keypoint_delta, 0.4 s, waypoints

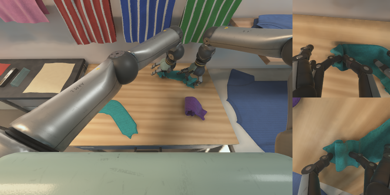R 302 573 493, 1 100 0, -64 0 77, 40, tips 0 -30 144, 23 102 129, 0 27 146, -23 102 130. L 118 540 557, -10 91 40, 99 8 5, 0, tips 0 11 144, 23 -77 145, 0 -6 143, -23 -77 145. Base. Head 0 57. Camera 1390, 0 84 54, 100 0 0

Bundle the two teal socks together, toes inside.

R501503500476501527522501470t500519494i500495504m500473490r500495504 L500500501501501499501501499t500489494i500501500m500513494r500499500 B500500500 E500499
